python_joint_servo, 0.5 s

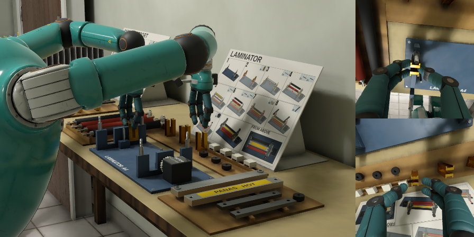R joints 127 32 -83 62 102 -90 -23, 597 6 895, 1 0 -100, 17 99 0, 29, tips 0 -24 146, 12 22 147, -12 22 147. L joints 115 68 -75 118 -81 89 -12, 445 149 874, -1 2 -100, 3 -100 -2, 12, tips 0 15 144, 12 -15 146, -12 -15 146. Torso joints 364. Base. Camera -274 -1378 1308, 48 84 -24, 87 -50 0
right.servo_j([2.210, 0.561, -1.451, 1.090, 1.776, -1.562, -0.399])
right.gripper.move(0.029)
right.move_thumb(0.000, -0.024, 0.146)
right.move_index(0.012, 0.022, 0.147)
right.move_middle(-0.012, 0.022, 0.147)
left.servo_j([2.015, 1.188, -1.314, 2.061, -1.405, 1.552, -0.210])
left.gripper.move(0.012)
left.move_thumb(0.000, 0.015, 0.144)
left.move_index(0.012, -0.015, 0.146)
left.move_middle(-0.012, -0.015, 0.146)
torso.move(0.364)
base.move(0.000, 0.000, 0.000)

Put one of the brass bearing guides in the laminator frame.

right.servo_j([2.155, 0.554, -1.460, 1.116, 1.738, -1.514, -0.374])
right.move_index(0.012, 0.023, 0.147)
right.move_middle(-0.012, 0.023, 0.147)
left.gripper.move(0.000)
left.move_thumb(0.000, 0.001, 0.138)
left.move_index(0.012, -0.005, 0.142)
left.move_middle(-0.012, -0.002, 0.141)
